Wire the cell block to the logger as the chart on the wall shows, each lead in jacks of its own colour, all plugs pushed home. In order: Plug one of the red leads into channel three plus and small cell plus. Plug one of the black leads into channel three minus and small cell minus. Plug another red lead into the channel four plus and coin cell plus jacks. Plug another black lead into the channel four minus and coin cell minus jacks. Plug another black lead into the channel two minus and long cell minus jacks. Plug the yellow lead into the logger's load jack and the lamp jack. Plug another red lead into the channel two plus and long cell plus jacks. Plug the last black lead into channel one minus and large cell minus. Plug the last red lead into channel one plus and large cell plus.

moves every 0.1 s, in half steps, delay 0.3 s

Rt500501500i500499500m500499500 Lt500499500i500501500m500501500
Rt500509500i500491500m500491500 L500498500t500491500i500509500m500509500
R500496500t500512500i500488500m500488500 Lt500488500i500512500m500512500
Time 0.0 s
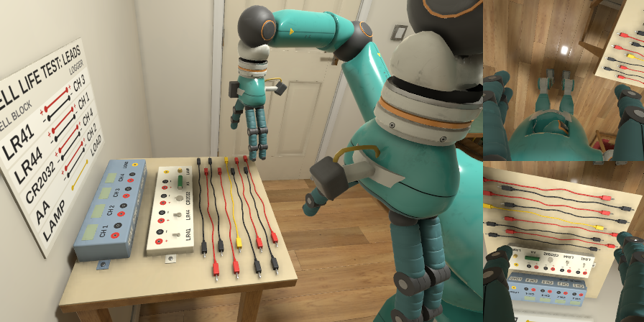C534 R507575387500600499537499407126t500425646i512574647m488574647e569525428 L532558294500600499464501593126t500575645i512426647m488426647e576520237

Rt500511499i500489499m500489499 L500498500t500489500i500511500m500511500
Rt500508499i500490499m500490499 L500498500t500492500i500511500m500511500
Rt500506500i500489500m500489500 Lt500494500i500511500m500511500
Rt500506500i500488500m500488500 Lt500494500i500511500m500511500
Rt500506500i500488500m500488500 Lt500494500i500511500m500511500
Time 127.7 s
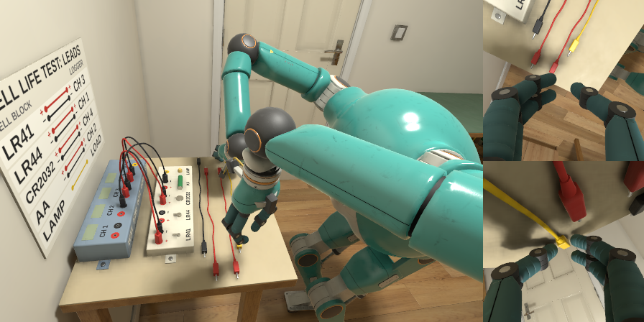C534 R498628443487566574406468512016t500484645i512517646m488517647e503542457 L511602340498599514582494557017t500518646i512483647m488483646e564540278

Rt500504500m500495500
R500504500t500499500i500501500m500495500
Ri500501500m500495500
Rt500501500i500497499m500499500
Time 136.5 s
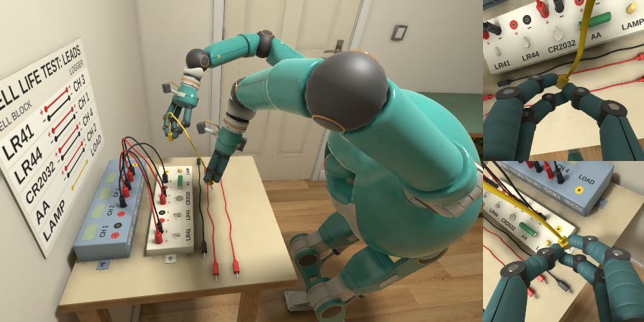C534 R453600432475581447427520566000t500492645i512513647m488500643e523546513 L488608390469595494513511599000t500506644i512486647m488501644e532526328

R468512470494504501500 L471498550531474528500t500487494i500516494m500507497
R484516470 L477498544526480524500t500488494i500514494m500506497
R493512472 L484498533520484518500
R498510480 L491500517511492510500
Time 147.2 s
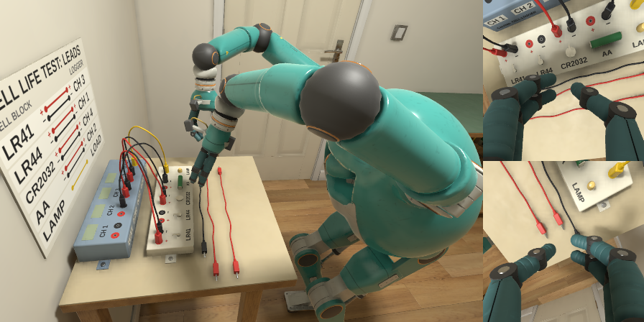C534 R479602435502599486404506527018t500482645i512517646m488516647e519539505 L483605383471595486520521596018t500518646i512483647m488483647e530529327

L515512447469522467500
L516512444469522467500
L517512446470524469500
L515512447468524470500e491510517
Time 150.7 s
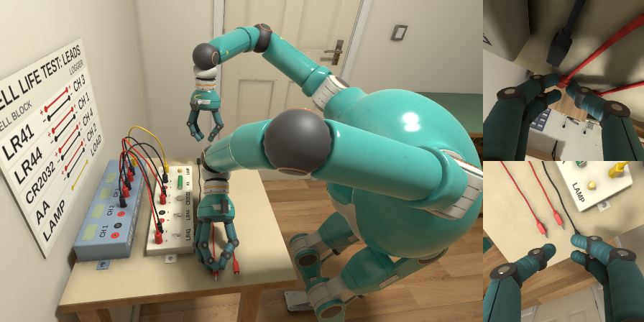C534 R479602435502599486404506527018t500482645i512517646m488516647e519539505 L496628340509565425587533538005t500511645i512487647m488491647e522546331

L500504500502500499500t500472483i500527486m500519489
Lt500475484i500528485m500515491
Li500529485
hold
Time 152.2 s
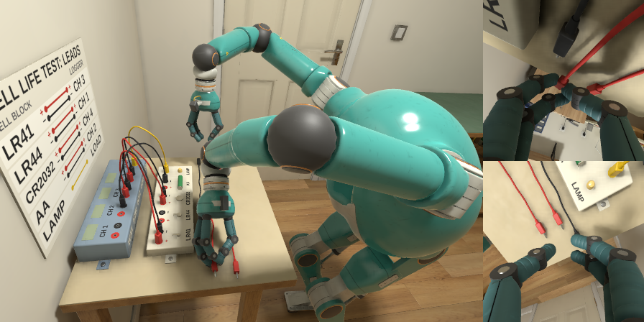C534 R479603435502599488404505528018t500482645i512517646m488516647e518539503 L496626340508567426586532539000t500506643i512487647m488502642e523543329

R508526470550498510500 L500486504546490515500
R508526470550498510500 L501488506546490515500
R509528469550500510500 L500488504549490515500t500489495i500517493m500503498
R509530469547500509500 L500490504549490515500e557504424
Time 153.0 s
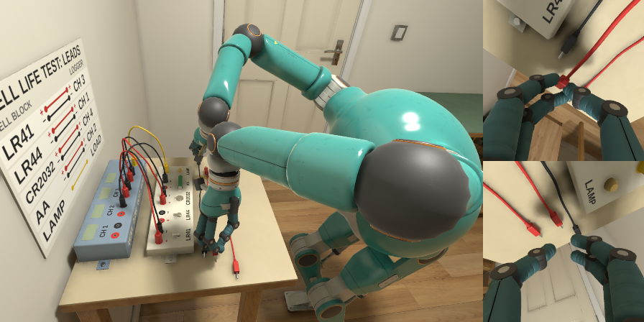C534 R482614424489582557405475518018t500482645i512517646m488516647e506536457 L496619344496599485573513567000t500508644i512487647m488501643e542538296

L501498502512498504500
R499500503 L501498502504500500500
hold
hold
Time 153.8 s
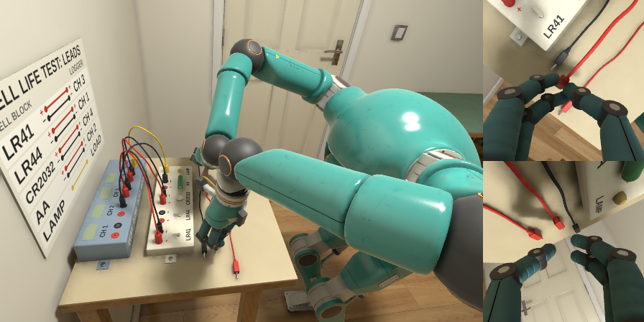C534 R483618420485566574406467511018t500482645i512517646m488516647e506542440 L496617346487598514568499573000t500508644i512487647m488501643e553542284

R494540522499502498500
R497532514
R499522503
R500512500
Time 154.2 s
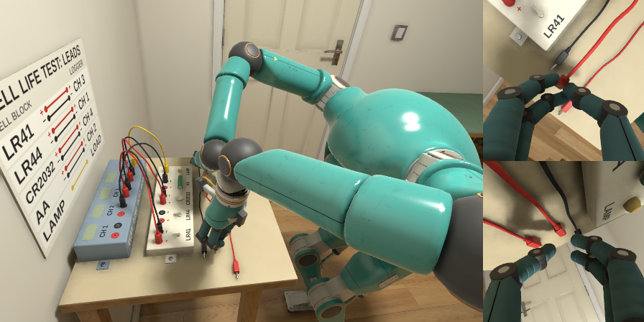C534 R482622423486565574406467511018t500482645i512517646m488516647e505545442 L496617346487598514568499573000t500508644i512487647m488501643e553542284

R499508498
R497508499
Rt500497501
Rt500497502
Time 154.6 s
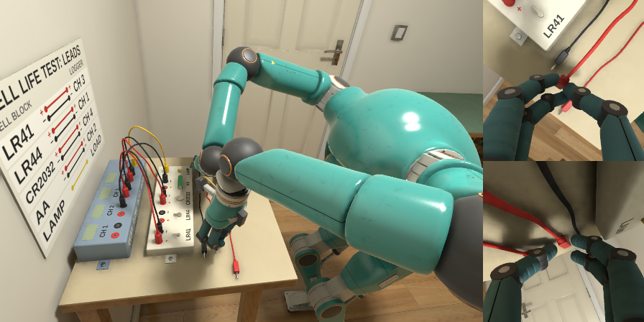C534 R482628426487565575406468511016t500484645i512517646m488516647e503548442 L496617346487598514568499573000t500508644i512487647m488501643e553542284

Rt500496502
Rt500501502i500496500m500495500 Lt500490496i500518492
Rt500503501
Rt500503501i500495500m500494500
Rt500504500i500495500m500494499
Rt500499501i500495500m500494500
Ri500501500m500495500
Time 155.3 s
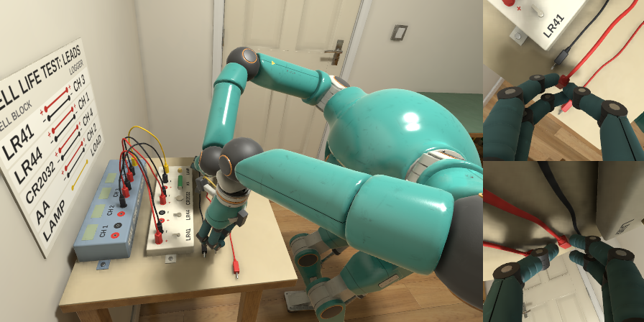C534 R482628425487565575406468511011t500487645i512515646m488513647e503548442 L496617346487598514568499573000t500508645i512488647m488501643e553542284

Rt500499500i500499499m500498500
Rt500511495i500490496m500493496
Rt500522488i500480491m500484491
Rt500529481i500473486m500479487
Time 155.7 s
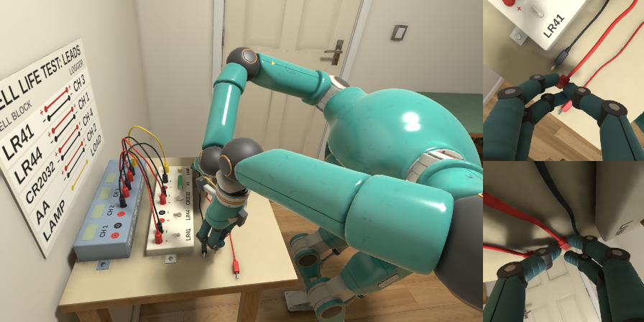C534 R482628425487565575406468511004t500489645i512513647m488507647e503548442 L496617346487598514568499573000t500508645i512488647m488501643e553542284

Rt500526484i500472486m500483490
Rt500524485m500486492
hold
Ri500471485
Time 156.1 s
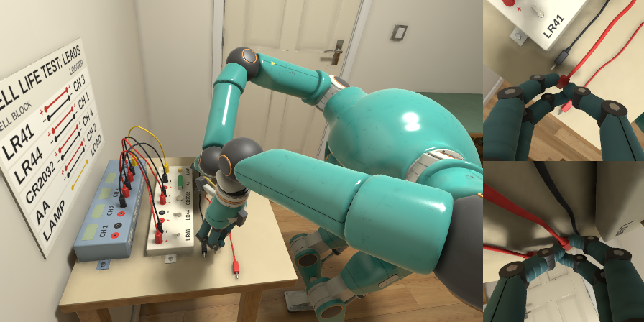C534 R482628425487565574406468512000t500494643i512513646m488499642e503548442 L496617346487598514568499573000t500508645i512488647m488501643e553542284

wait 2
R500502500
R500492500
R499478498 L497498499501500502500
R499466491493506504500t500521488i500472486m500489493 L492486495507498503500
R501462486485514509500t500516492i500477489m500493496 L486472492513496506500
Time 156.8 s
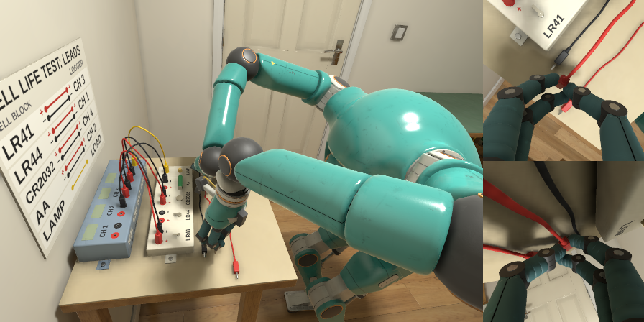C534 R482628425487565574406468512000t500494643i512513646m488498642e503548442 L496617346487598514568499573000t500508645i512488647m488501643e553542284

R499464479474520515500t500510495i500481492m500497498 L478460487521496508500
R499468475468524521500t500507497i500484494m500499500 L473452486524496509500
R500470472467528522500 L470448485526494508500
R500470472464530522500t500509496m500498499e511466533 L469448483527494510500
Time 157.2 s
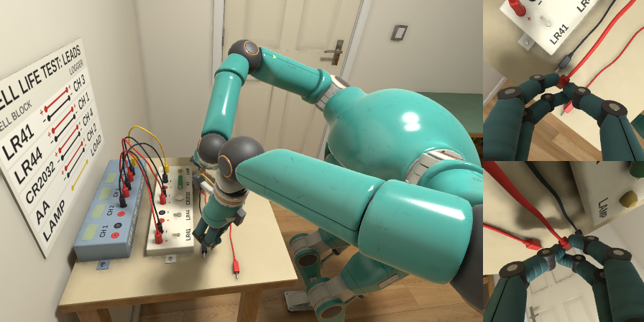C534 R482622424488569571408465518000t500494643i512513647m488498642e504544444 L494614345484597519567497574000t500508645i512488647m488501643e556543282

R501472474466528520500 L464458482522496510500
R501472474467528522500 L455468483519496508500e502500499
R498472473465528523500 L447482485515498505500
R498472473465526523500 L440490485513498506500
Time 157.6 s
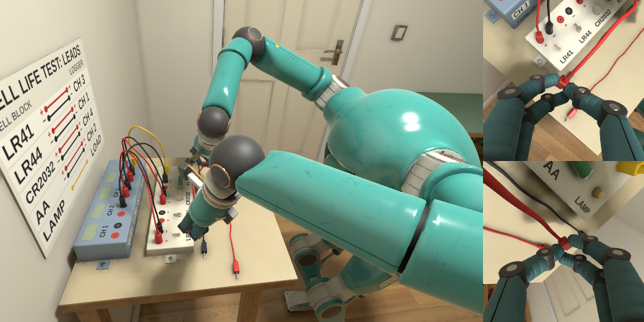C534 R482615417488584554421460546000t500492644i512513647m488500643e506536452 L487602342476590536565487575000t500508645i512488647m488501643e562545278

R500472472466526520500 L439494483512496504500
R501474471466528520500 L439492483512496504500
R501478471465528523500i500483493 L439494483512498504500
R500484469465528523500 L440494485510498506500
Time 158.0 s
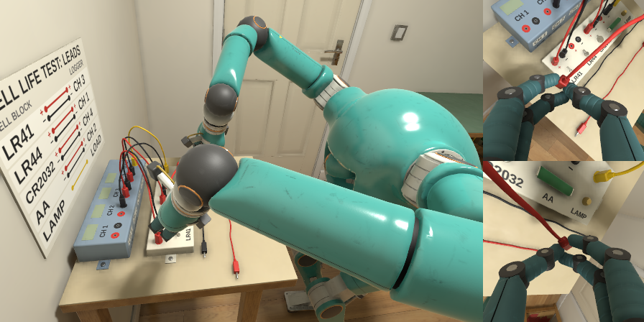C534 R482608410481593531443464574000t500492644i512513647m488500643e509530460 L474597338471583548564480574000t500508645i512488647m488501643e560546278

R501488467466528520500e503498521 L443498490509498504500
R500490465466528520500e499506517 L449502500509498504500
R500492465465528523500 L463512520
R502492464465526523500 L473520537e476502522
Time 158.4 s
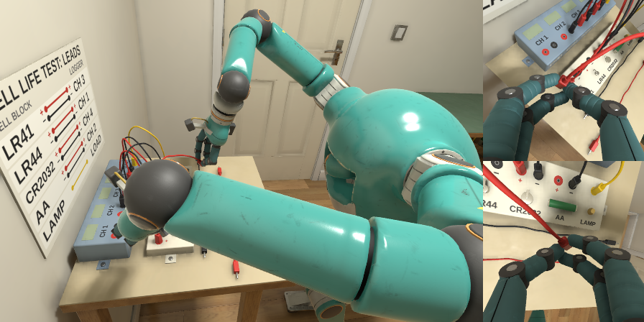C534 R482604404471595513463476590000t500492644i512513647m488500643e511526466 L462596335468578553563476574000t500508645i512488647m488501643e552550282

R501490462464526522500 L478524546
R499492463466528520500e493508492 L480524545
R501492462467528522500e486520488 L481526542
R500494465468526521500 L482522541
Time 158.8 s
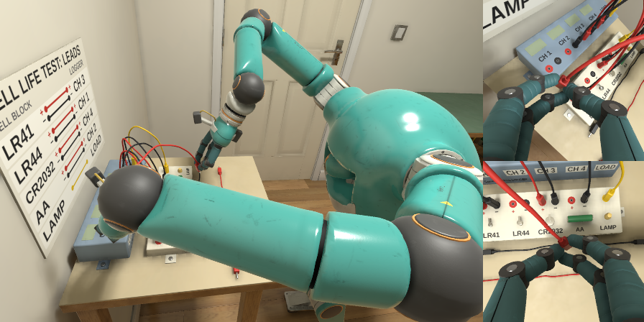C534 R481602395456590496486498599000t500492644i512513647m488500643e512526468 L453598339467576556563474573000t500508645i512488647m488501643e545552287

R500496477476518514500 L488518530
R501496486486510508500 L492510519
L496504509
hold
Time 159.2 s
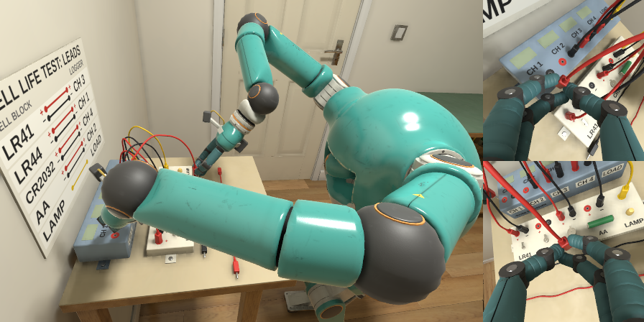C534 R481600387441579485505522597000t500492644i512513647m488500643e510529465 L448603349466576556563474573000t500508645i512488647m488501643e539554292

hold
L491504512
L482508525
L474510534502502499500
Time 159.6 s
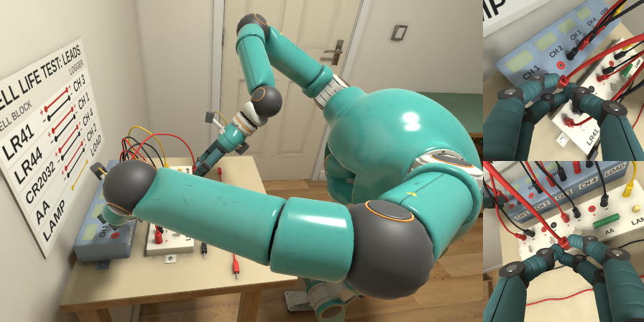C534 R481600385437576483508528596000t500492644i512513647m488500643e509529464 L447605351466576556563474573000t500508645i512488647m488501643e538554293

L471512538
L479516531
L487516517
L494516506
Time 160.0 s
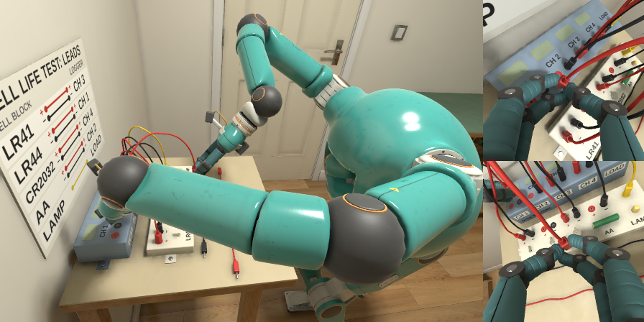C534 R481600385437576483508528596000t500492644i512513647m488500643e509529464 L443606357467575557564473572000t500508645i512488647m488501643e534556298

L499518503
L500518500
L500516500
Rt500509497i500482492m500497499 L500512500
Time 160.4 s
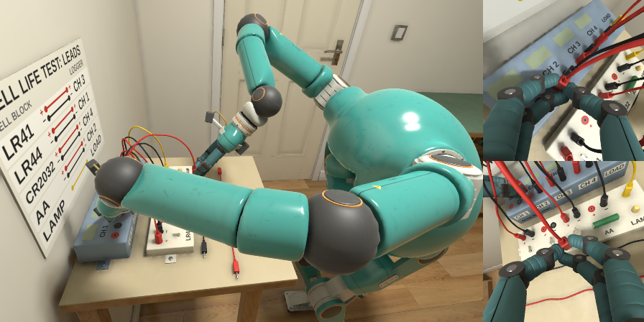C534 R481600385437576483508528596000t500492644i512513647m488500643e509529464 L440610361467575557563473572000t500508645i512488647m488501643e530559302

L500512500t500487493i500521490m500506497
Lt500484492i500523489m500508496
Lt500481490i500525487m500510495
Lt500478487i500528485m500512493
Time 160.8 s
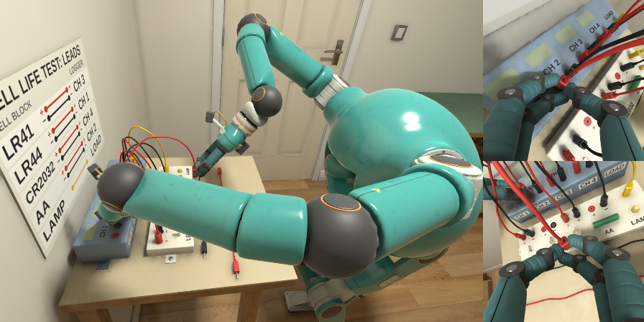C534 R481600385437576483508528596000t500492644i512512647m488500643e509529464 L440612361466575557564473572000t500508645i512488647m488501643e530560302

Lt500476485i500530483m500513492
Lt500474484i500531482m500513491
L500506500m500513492
L500512500t500475485
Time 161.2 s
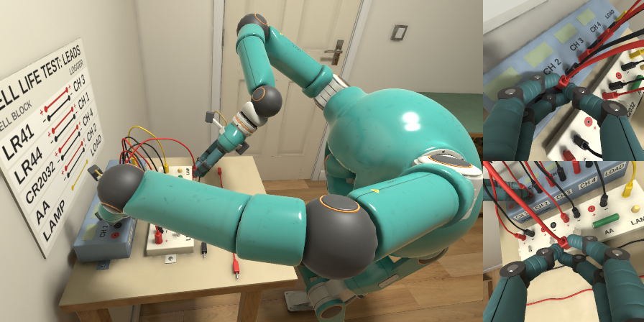C534 R481600385437576483508528596000t500492645i512512647m488499643e509529464 L440613361467575557564473572000t500507644i512488647m488503642e530560302

L500520500
L502528499
L502532499
L500532500
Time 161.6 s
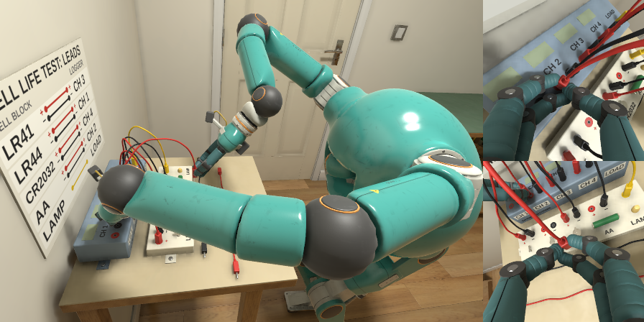C534 R481600385437576483508528596000t500492645i512512647m488499643e509529464 L440613361466575557564473572000t500507644i512488647m488504642e530561302

L500528500
hold
R497500499
hold
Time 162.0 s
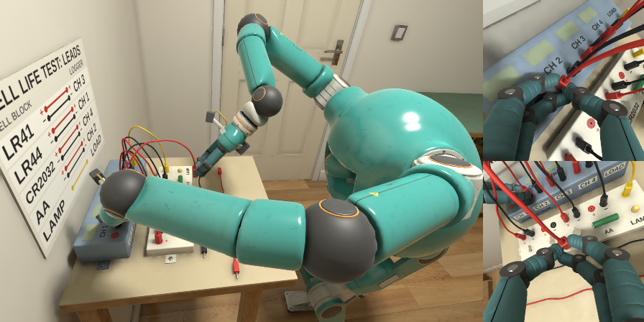C534 R481600385437576483508528596000t500492645i512512647m488499643e509529464 L440615361466574558564473572000t500507644i512488646m488504642e530562301

Lt500472481i500527486
L502522499t500484491i500516494m500507496
L502514499t500499500i500502500m500501500
L501506497t500502500i500499500m500499500
L500502500t500502500i500498500m500498500
L500496500t500503499i500497499m500496499
L500494500t500504500i500496499m500490501
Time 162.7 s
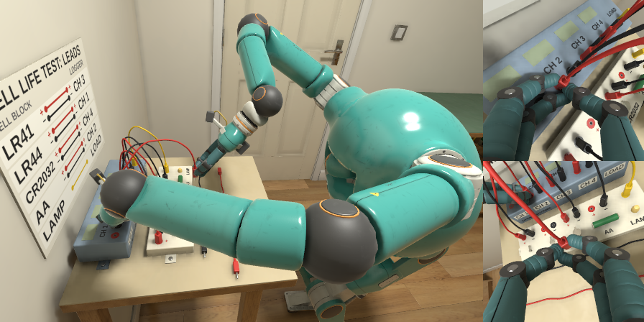C534 R481599385437576483508528596000t500492645i512512647m488499643e509529464 L440615361466574557564473572000t500507644i512488647m488504642e530562301

R498502501500506500500 L501490497t500505501i500496499m500487503
R492506502501518502500e497500495 L505484492i500499500m500487504e505484497
R485510502503532501500e499500456 L510470485t500503501i500502500m500491503
R479512501504542500500 L515454475t500502501m500494502
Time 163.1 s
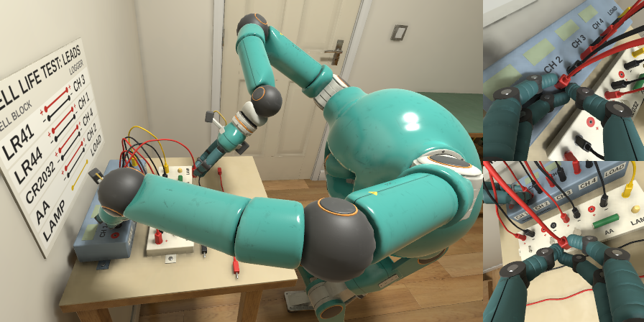C534 R481599385437576483508528596000t500492645i512512647m488499643e509529464 L440614361467575557563473572003t500512644i512484647m488499642e530561302

R478514502504548500500 L522442459t500503501i500500501m500495501
R475520505504550500500 L532442441i500499500
R474518506504546500500 L541446424i500499500
R472520507503538501500 L548458416
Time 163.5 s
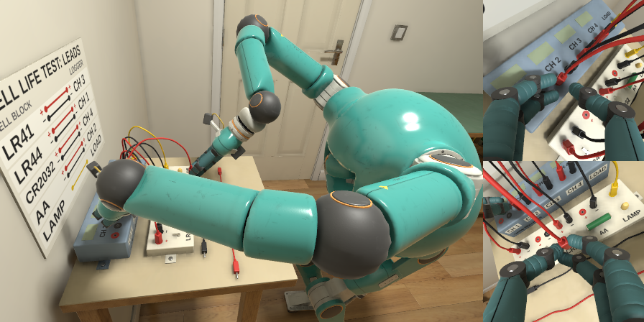C534 R478601386435576499529526592000t500492645i512512647m488499643e509529456 L442607357467575557564473572013t500516645i512484646m488487646e532556299

R468524510502524499500 L558470426496504498500
R467528511502510499500 L575484453490508494500
R472524512 L590496483483512491500e557474466
R485512506 L603504501478514490500e556466473
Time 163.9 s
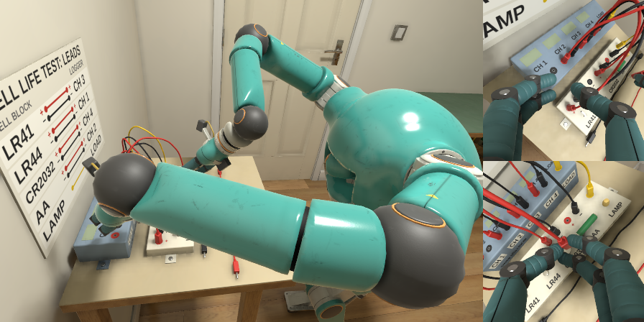C534 R472605388439576523559524577000t500492645i512512647m488499643e508534444 L451596342466575557563473573018t500518646i512483647m488483646e543552289

R496502500498500501500 L601508509473516490500e544474481
L586512512471516490500e525482492
L566518509468520486500e501482506
L545526506462522483500
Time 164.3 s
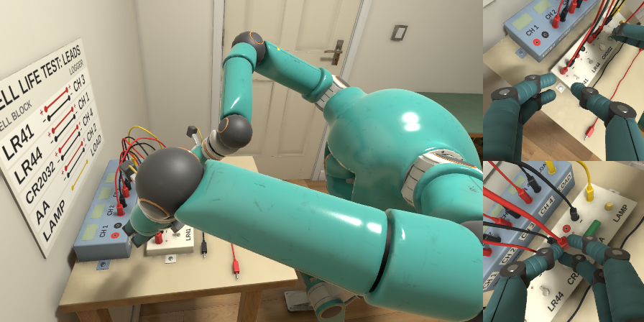C534 R466610390441576526563523575000t500492645i512512647m488499643e507538444 L471595336475583550568479570018t500518646i512483647m488483646e556546280

L527526502463522485500
L520524502468520486500
R500500500 L514514501478514490500
L507506500489506497500
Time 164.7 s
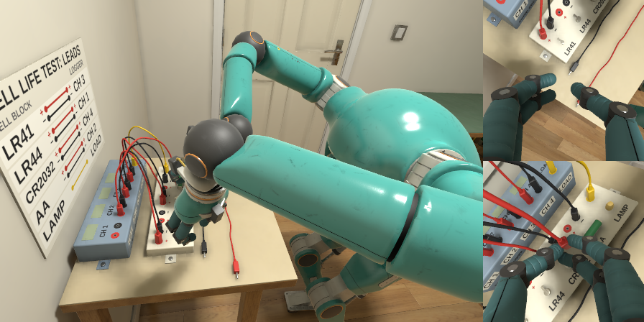C534 R466610390441576526563523574000t500492645i512512647m488499643e507538444 L486598337489595530576489564018t500518646i512483647m488483646e558542281

L501502502
hold
hold
R486504508498500501500
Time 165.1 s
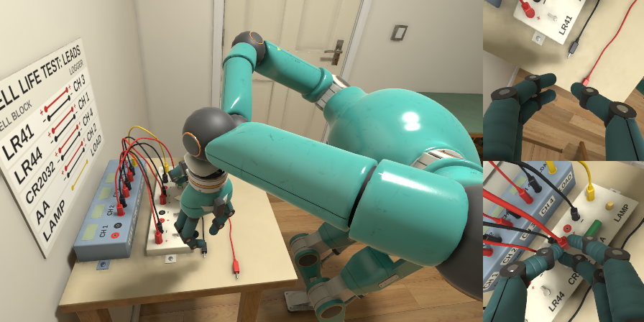C534 R466610390441576526563523574000t500492645i512512647m488499643e507538444 L490602337497599514582494557018t500518646i512483647m488483646e553541285

R474510515496500500500
R465516523494500501500
R462518525494500501500
R471518517496500500500e496506516
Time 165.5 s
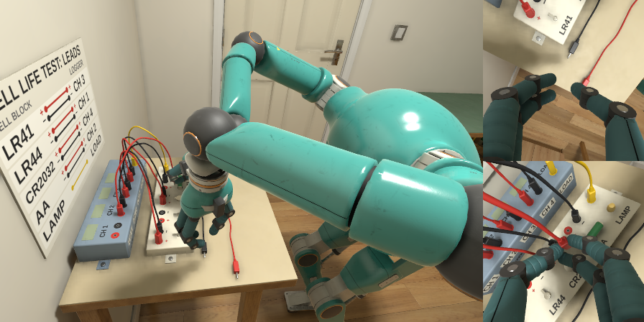C534 R464611391441576525563524574000t500492645i512512647m488499643e506538445 L490602337497599514582494557018t500518646i512483647m488483646e553541285

R485516506
R494516501498500501500t500514493i500486495m500496498
R498518501
R500518500
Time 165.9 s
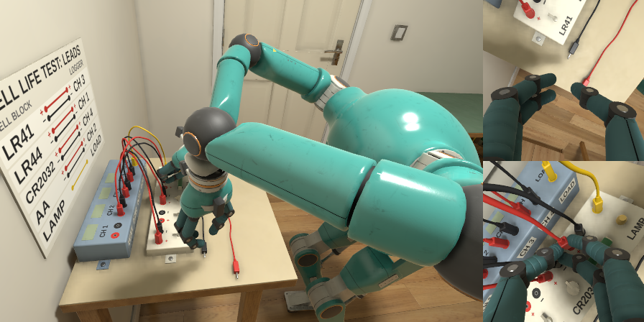C534 R457615395440577522562527573000t500492645i512512647m488499643e504541450 L490602337497599514582494557018t500518646i512483647m488483646e553541285

R500516500
R500514500t500514493i500483493m500495497
R500512500t500517491i500480492m500492496
Rt500520488i500478490m500490494
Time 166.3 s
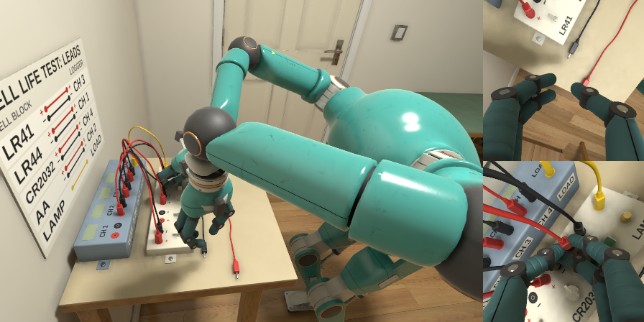C534 R457617395440577522562528573000t500493644i512513648m488499643e504542449 L490602337497599514582494557018t500518646i512483647m488483646e553541285

Rt500523486i500475488m500488493
Rt500525484i500473487m500487492 L500500500
Rt500527482i500471485m500485491
R500506500499500498500
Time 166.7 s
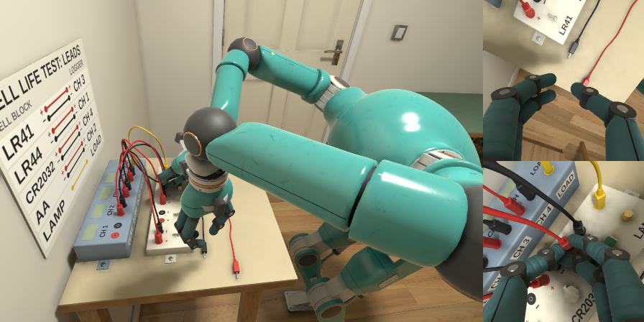C534 R457619395440577522562528573000t500493644i512513647m488498643e504543449 L490602337497599514582494557018t500518646i512483647m488483646e553541285

R500508500498500492500
R500512500496500486500
R498518501492500479500
R498522501491500473500
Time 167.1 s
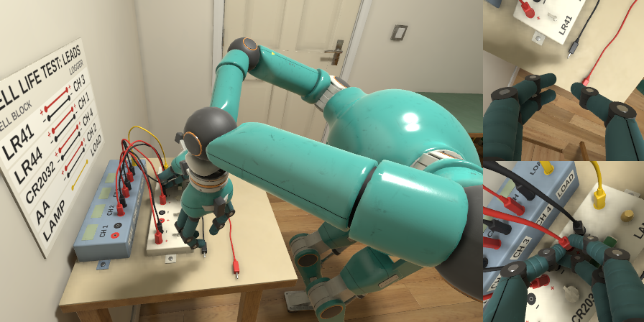C534 R457619395440577521563528573000t500494643i512513647m488497642e504543449 L490602337497599514582494557018t500518646i512483647m488483646e553541285

R498528501491500473500
R497532502492500475500
R499530503495500480500
R501526502497500488500
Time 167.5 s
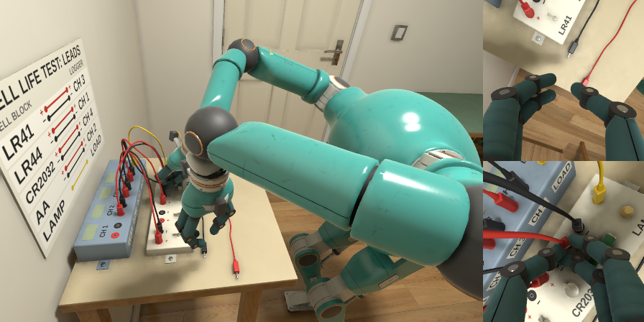C534 R457619395452586517566523571000t500494643i512513647m488497642e503545453 L490602337497599514582494557018t500518646i512483647m488483646e553541285

hold
hold
R503518501t500524485i500474487m500489493
R503510501t500511494i500485494m500500499
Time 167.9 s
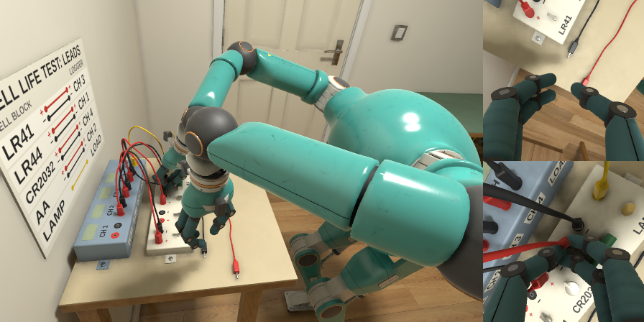C534 R456620395460591514568519570000t500494643i512513647m488497642e502547455 L490602337497599514582494557018t500518646i512483647m488483646e553541285

R503504501t500495500i500498498m500514503
R503500501t500490502i500502499m500518504
Rt500489502i500503500
R500496500t500490502
R502486499t500492502m500507502
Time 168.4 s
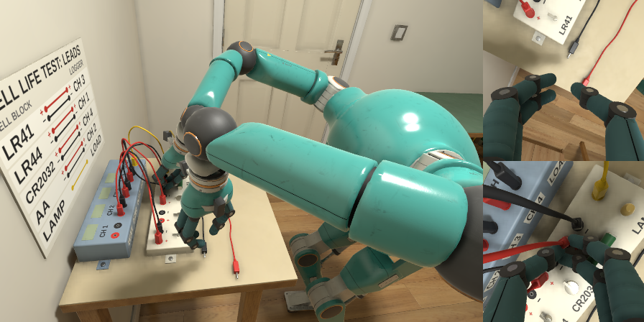C534 R457620395461591514569518571000t500492643i512513647m488500643e502547455 L490602337497599514582494557018t500518646i512483647m488483646e553541285

R507474496t500494502
R512456493m500502500
R518444494t500497501i500501500m500501500
R524442502504492495500t500501499
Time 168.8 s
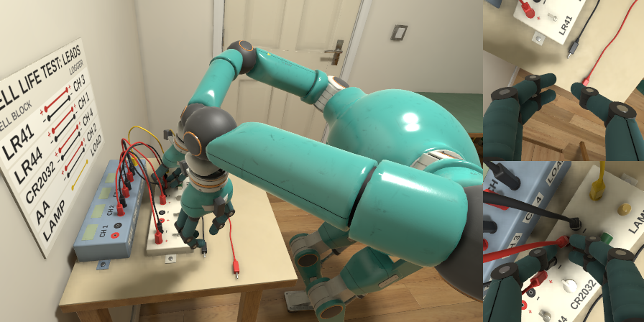C534 R457619395462592514569518571016t500482645i512516647m488515646e502546455 L490602337497599514582494557018t500518646i512483647m488483646e553541285

R529450513509482488500t500503499
R530470526515474482500
R527490537521466476500e505488520
R527498542522462475500
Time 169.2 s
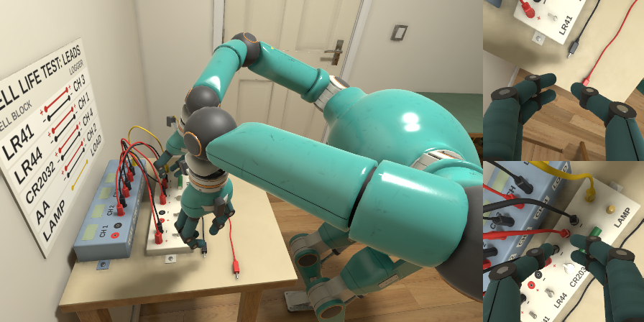C534 R460609394462592514568517571021t500478647i512516647m488517647e504540457 L490602337497599514582494557018t500518646i512483647m488483646e553541285

R529500541522462475500
R528500539521464473500
R526500540520464474500
R528500539521462476500
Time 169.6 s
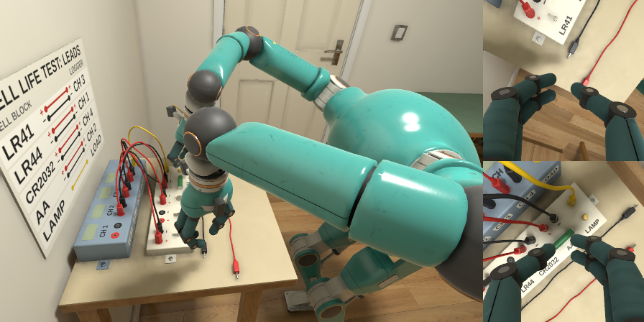C534 R468603402474595519548496588018t500481646i512517647m488517647e505537461 L490602337497599514582494557018t500518646i512483647m488483646e553541285

R526500540522462475500
R519502535522464475500
R511506531521462473500
R504508526521462473500
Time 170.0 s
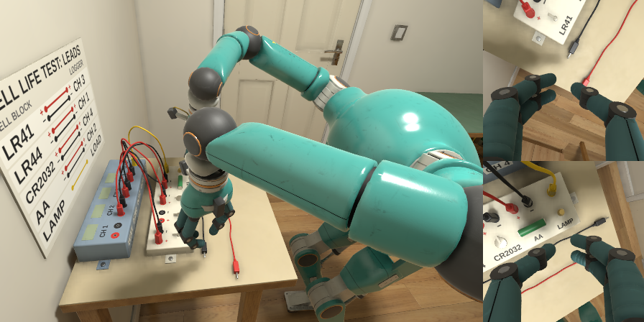C534 R474603410484595527522477595018t500481646i512517647m488517647e505537465 L490602337497599514582494557018t500518646i512483647m488483646e553541285

R500512523521462476500
R497512523521462476500e498502480
R495512524522464475500e503490475
R496510521521464476500e503490475
